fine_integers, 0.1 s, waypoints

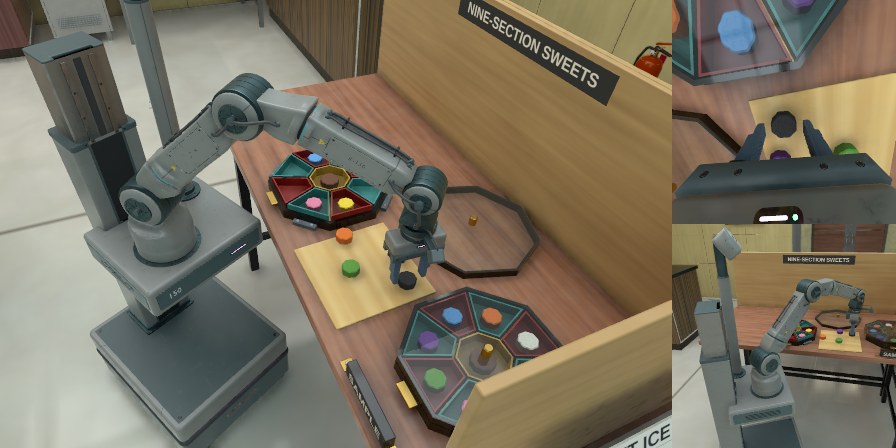R 621 230 39, 0 0 -100, -50 -87 0, 53. Base. Camera 914 -368 790, -46 56 -69, 75 66 3
62060,22976,3887,-30326,8138,-37,5326,0,0,0

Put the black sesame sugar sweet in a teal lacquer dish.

62071,22984,2749,-30314,8120,-59,5326,-48,1,2
